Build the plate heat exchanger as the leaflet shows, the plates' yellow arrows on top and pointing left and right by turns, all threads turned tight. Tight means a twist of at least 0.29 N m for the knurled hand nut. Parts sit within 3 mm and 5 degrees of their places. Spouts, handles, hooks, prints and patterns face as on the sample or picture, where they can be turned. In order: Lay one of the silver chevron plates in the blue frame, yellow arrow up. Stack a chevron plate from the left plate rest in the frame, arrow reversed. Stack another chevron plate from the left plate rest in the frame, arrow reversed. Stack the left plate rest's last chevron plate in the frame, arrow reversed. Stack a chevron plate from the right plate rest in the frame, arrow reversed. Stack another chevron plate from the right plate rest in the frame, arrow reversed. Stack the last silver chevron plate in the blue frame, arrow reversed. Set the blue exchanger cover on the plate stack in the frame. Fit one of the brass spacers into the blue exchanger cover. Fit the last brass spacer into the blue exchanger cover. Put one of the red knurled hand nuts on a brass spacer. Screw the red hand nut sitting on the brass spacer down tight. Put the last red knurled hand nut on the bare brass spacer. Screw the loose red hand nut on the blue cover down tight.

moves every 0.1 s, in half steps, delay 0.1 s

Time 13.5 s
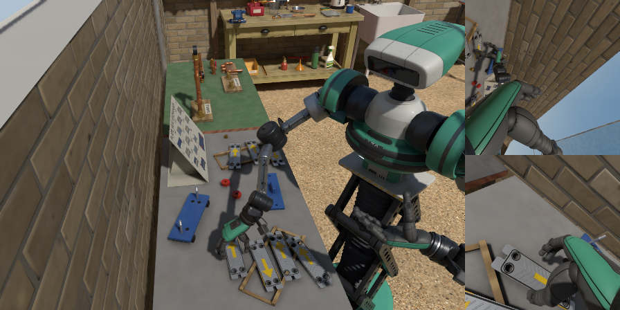C536 R497747450507600496402506482065t515507624i524586626m506587625r490540566l479539560e534685541 L583646400454423545583446492096t515512623i521394624m504394625r487393622l472396602e688704424

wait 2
R500502500
R498506501
R498514501
R500518500
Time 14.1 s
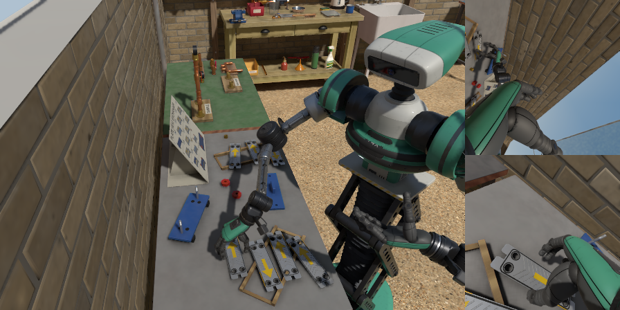C536 R497747450507600496402506482065t515507624i524586626m506587625r490540566l479539560e534686541 L583646400454423545583446492096t515512623i521394624m504394625r487393622l472396602e688704424

R500522500
R500524500
R500522500
R501518502
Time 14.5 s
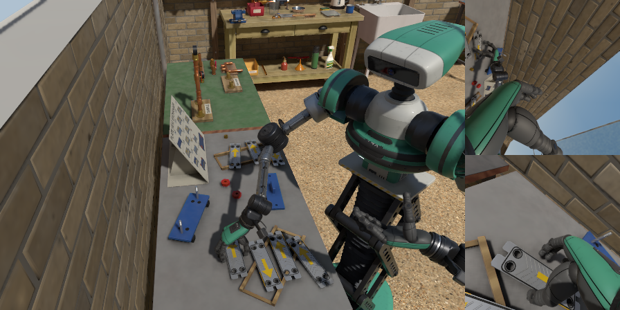C536 R497752450507600496402506482065t515507624i524586626m506587625r490540566l479539560e535687540 L583646400454423545583446492096t515512623i521394624m504394625r487393622l472396602e688704424

R500512500
R500508500
hold
hold
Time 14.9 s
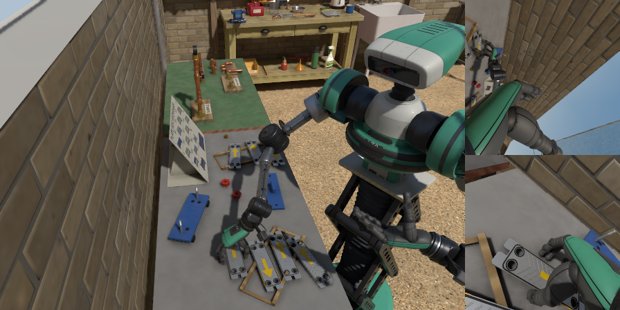C536 R497754450507600496402506482065t515507624i524586626m506586625r490540566l479539560e536688540 L584646400454423545584446492096t515512623i521394624m504394625r487393622l472396602e688704424

Rm501501501
hold
Rt500503500i500498500m501498501
Rt500505500i500496500m500495501
Rm500495500
Rt500505500i500496500m500495500
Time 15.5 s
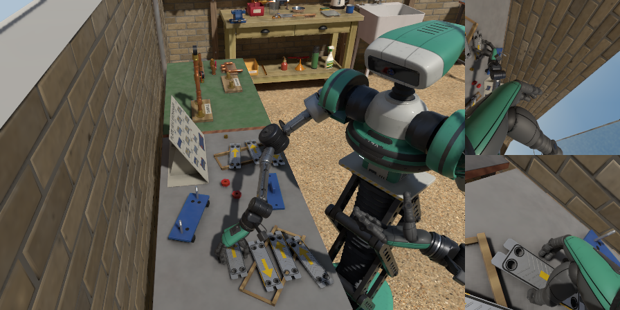C536 R497754451506600496402505482061t515509624i524585626m506586625r490540566l479539560e536688540 L584646400454423545584446492096t515512623i521394624m504394625r487393622l472396602e688704424

Rt500504500i500495500m500495500
Rt500504500
Rt500499500i500500499m500495501
Ri500501500
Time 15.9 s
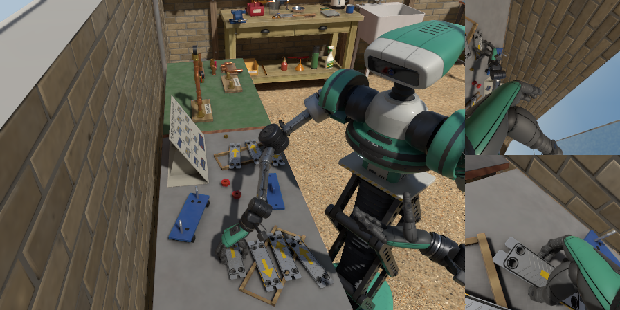C536 R496754450506600496402505482054t515512625i524581626m506582625r490540566l479539560e536688540 L583646400454423545584446492096t515512623i521394624m504394625r487393622l472396602e688704424

Rm500495500
Rm500495500
Rm500499500
Rt500507500i499497500m500498500r500500499l500500499
Rt501513499i499494499m500495499r500500497l500500497
Rt501517498i499492499m500492499l501500497
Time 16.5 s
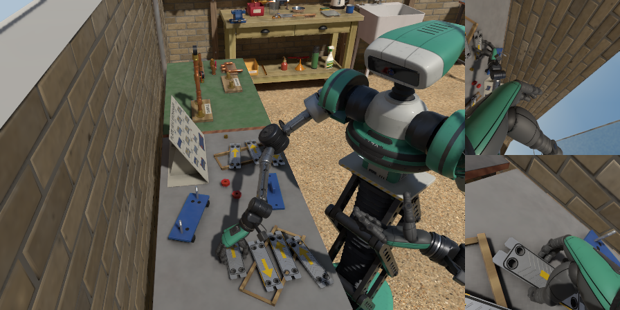C536 R496754450506600496402505482055t515511624i524582626m506580625r490540566l479539560e536688540 L583646400454423545584446492096t515512623i521394624m504394625r487393622l472396602e688704424

R503504500r500500497
Rt500516498i500491499m500490499r500500497l501501498
Rr500500497l501501498
Rr500500497l500500498
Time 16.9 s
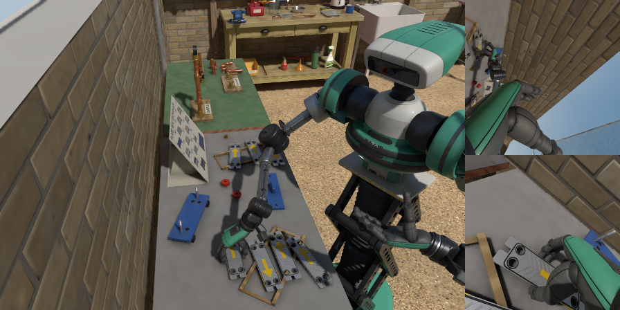C536 R497754450506600496402505482051t515514624i524580625m507580625r490540562l479540556e536688540 L583646400454423545583446492096t515512623i521394624m504394625r487393622l472396602e688704424

Rr500500497l500500498
hold
R503500500497500497500r500501497l500501498
R503496500493498495500
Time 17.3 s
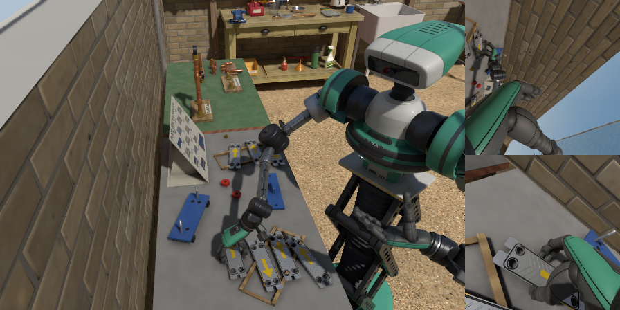C536 R497754450506600496402505482051t515514624i524580625m507580625r491540559l479540553e536688540 L583646400454423545583446492096t515512623i521394624m504394625r487393622l472396602e688704424

R506492501492492496500
R512490498493484498500t502516498r499501499l500501499
R517490496496474501500
R519492495497468503500
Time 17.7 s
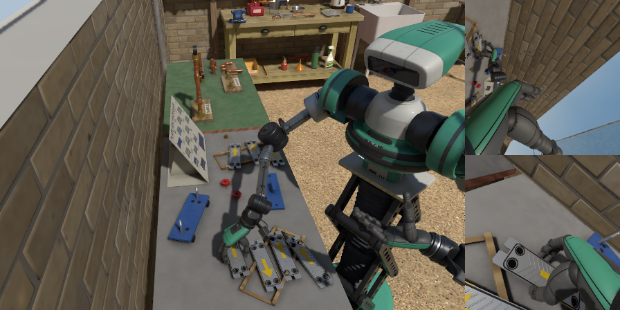C536 R499753450509599491404506474051t515514625i524580625m507579625r490541557l478541552e536687543 L583646400454423545583446492096t515512623i521394624m504394625r487393622l472396602e688704424

R516500495501472504500m499491498r500502499
R510506497505482503500
R507506497505492503500
R503506497504496502500
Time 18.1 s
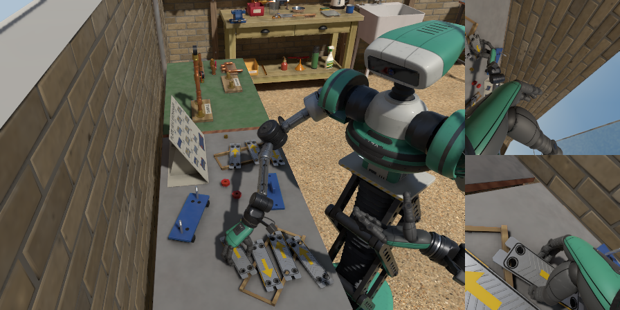C536 R501753449507600495409504458051t516513625i524580625m506579625r490543556l478542551e535687546 L583646400454423545583446492096t515512623i521394624m504394625r487393622l472396602e688704424

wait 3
Rt500508499i499496500m500496499
Rt499500500i500499500m500499500
Rt500499500i500501500m500501500
Rt500499500i500502500m500502500
Rt500499500i500503500m500503500
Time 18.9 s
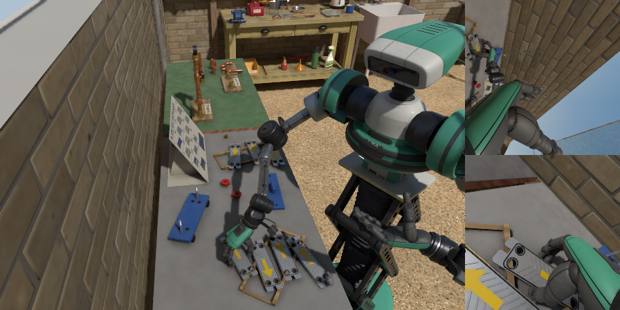C536 R502754449507600496410504457054t515511625i524580625m506580625r490543556l478542551e535687545 L583646400454423545583446492096t515512623i521394624m504394625r487393622l472396602e688704424

R500500500501500502500t500498500i500503500m500503500
Rt500495500i500505500m500506500r500498504l500499501e496494498
R500500500r500499504l500498505
Rm500503500r500498507l500499504
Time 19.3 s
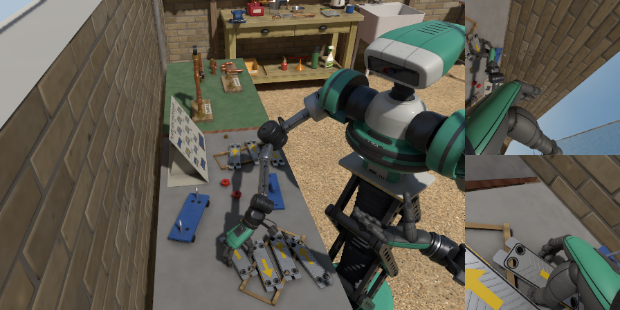C536 R502754449506600496410504457060t515509625i524584625m506584625r490542557l478541551e535687544 L583646400454423545583446492096t515512623i521394624m504394625r487393622l472396602e688704424

Rl500499503
Rr500499505l500500502
Rr500500502
Rr500500502l501500502
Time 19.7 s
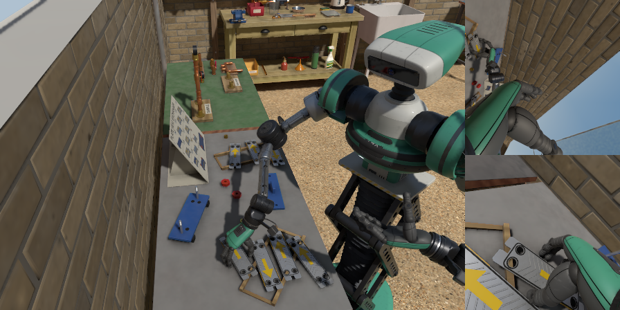C536 R501754449506600496410504457066t515506625i524587625m506587625r490540564l478540556e535686545 L583646400454423545583446492096t515512623i521394624m504394625r487393622l472396602e688704424

hold
Rl500500502
hold
R500496500l500500501
R500492500
R498486501l501499501
R498482507
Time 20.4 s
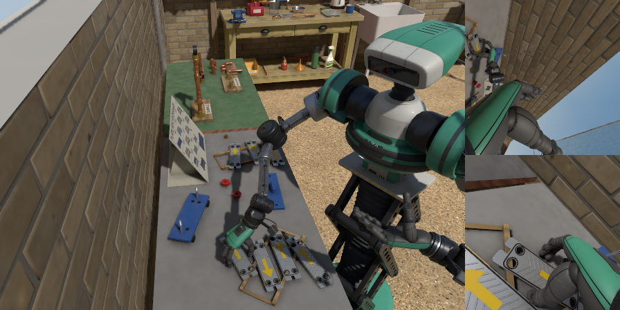C536 R501753449506600496410504457066t515506625i524587625m506587625r490540566l478540559e535686545 L583646400454423545583446492096t515512623i521394624m504394625r487393622l472396602e688704424

R494480512
R491482518500502500500
R488486517
R491494515
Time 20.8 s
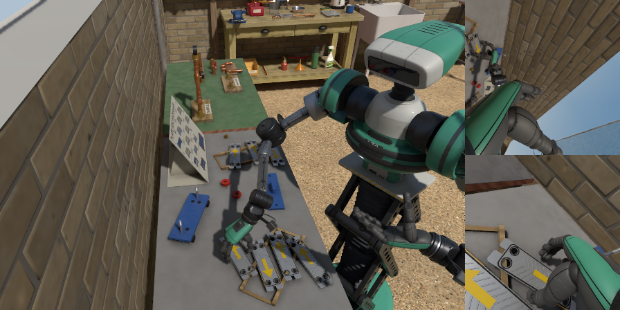C536 R500749451506600496410504457066t515506625i524587625m506587625r490540566l479539560e534685547 L583646400454423545583446492096t515512623i521394624m504394625r487393622l472396602e688704424

R493498511498500501500
hold
hold
hold
